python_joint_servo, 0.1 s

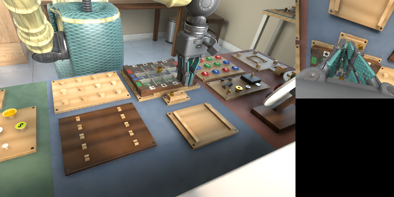R joints 140 5 64 90 -39 -77 66, 631 192 69, 0 0 -100, 0 -100 0, 5. Torso joints 204. Camera 1049 -156 381, -70 37 -61, 41 91 7
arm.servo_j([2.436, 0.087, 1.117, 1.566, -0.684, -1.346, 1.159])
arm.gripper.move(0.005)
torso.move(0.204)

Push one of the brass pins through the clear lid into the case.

arm.servo_j([2.455, 0.068, 1.147, 1.599, -0.670, -1.334, 1.211])
arm.gripper.move(0.000)
